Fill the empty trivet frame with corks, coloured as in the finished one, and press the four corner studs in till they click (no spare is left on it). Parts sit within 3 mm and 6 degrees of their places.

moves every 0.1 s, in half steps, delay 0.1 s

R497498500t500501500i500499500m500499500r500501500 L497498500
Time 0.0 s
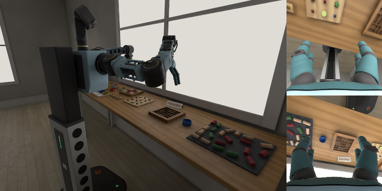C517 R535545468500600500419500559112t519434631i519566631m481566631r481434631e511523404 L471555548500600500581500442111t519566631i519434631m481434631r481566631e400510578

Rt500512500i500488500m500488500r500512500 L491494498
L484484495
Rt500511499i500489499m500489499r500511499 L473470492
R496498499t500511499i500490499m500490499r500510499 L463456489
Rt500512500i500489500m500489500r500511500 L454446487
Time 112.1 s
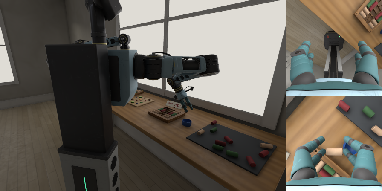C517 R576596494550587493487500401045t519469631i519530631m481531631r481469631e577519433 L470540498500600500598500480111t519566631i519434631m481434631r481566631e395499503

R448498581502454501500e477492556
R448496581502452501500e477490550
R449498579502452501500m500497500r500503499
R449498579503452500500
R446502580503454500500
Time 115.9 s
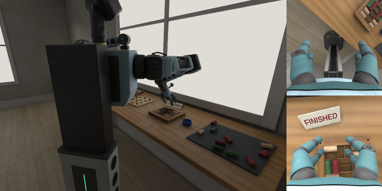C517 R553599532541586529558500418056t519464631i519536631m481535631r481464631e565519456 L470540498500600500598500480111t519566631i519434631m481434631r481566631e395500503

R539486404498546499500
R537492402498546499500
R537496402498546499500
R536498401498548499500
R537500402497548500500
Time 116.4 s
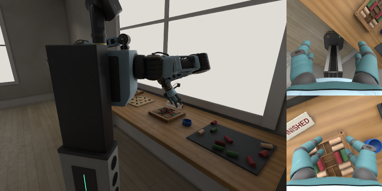C517 R561596512548586515529501404056t519464631i519536631m481535631r481464631e573518444 L470540498500600500598500480111t519566631i519434631m481434631r481566631e395500503

R536500401497548500500
R536500401497546500500
R536500401498546499500e521500440
R536500401498546499500
R534500403498548499500
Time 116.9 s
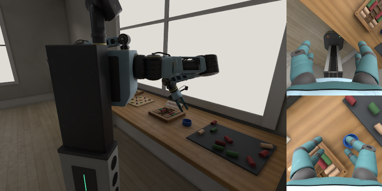C517 R570596489550587496492500400056t519464631i519536631m481535631r481464631e579519428 L470540498500600500598500480111t519566631i519434631m481434631r481566631e395499503

R534500403498548499500
R534498403498546499500
R534498403500546500500
R533500402500546500500
R533502402498546499500
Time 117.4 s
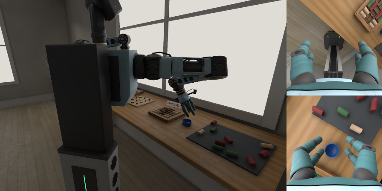C517 R577596470546587481462500408056t519464631i519536631m481535631r481464631e580520415 L470540498500600500598500480111t519566631i519434631m481434631r481566631e395500503

R532506403498546499500
R532512406498544499500
R529520416500540500500
R524528425498534499500
R517532448498526499500
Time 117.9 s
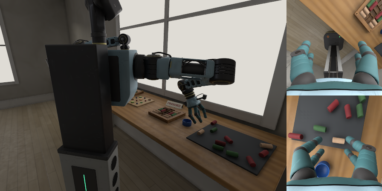C517 R584598449537587467433500425056t519464631i519536631m481535631r481464631e578522398 L470540498500600500598500480111t519566631i519434631m481434631r481566631e395500503

R510532467498516499500
R502524484
R499512494500502500500
hold
R498498499
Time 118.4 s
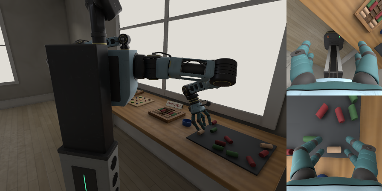C517 R586604442533586462425500434056t519464631i519536631m481535631r481464631e577522395 L470540498500600500598500480111t519566631i519434631m481434631r481566631e395500503

hold
R498500499
R498510499
R500522497t500505500i500495500m500495500r500505500
R500528497
R498528499t500501500i500499500m500499500r500501500
